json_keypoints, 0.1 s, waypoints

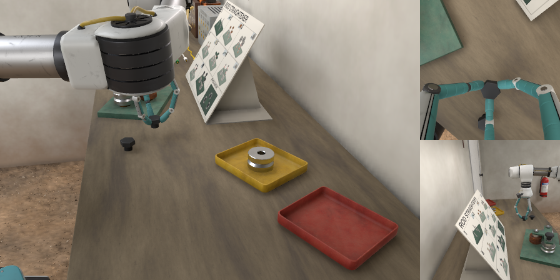R 510 -180 50, 0 0 -100, -13 -99 0, 24, tips 0 -18 198, 16 11 198, -17 9 199. Base. Camera 72 -1002 465, 53 71 -46, 80 -60 0
{"arm": {"points": [509.8, -180.2, 169.8, 512.9, -157.8, 49.9, 507.3, -201.7, 49.7], "thumb": [0.0, -17.8, 197.9], "index": [15.9, 10.6, 198.1], "middle": [-16.5, 8.5, 198.6]}, "base": [0.0, 0.0, 0.000]}

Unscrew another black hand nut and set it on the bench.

{"arm": {"points": [498.1, -205.6, 145.5, 511.1, -188.1, 25.6, 486.3, -223.1, 25.5], "thumb": [1.0, 9.3, 187.8], "index": [-19.1, -11.4, 180.1], "middle": [17.6, -12.7, 180.6]}, "base": [0.1, 0.0, 0.000]}
